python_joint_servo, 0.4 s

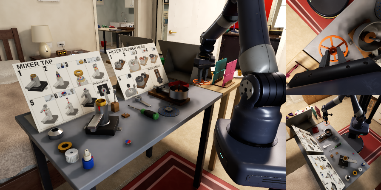R joints 78 38 85 1 57 -18, 163 -456 916, 1 0 -100, 87 49 1, 25. Torso joints 480. Base. Camera 384 622 1271, 10 -91 -40, -99 -11 1
arm.servo_j([1.353, 0.663, 1.479, 0.015, 0.999, -0.307])
arm.gripper.move(0.025)
torso.move(0.480)
base.move(0.000, 0.000, 0.000)

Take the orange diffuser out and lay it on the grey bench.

arm.servo_j([1.372, 0.797, 1.506, 0.010, 0.835, -0.326])
arm.gripper.move(0.016)
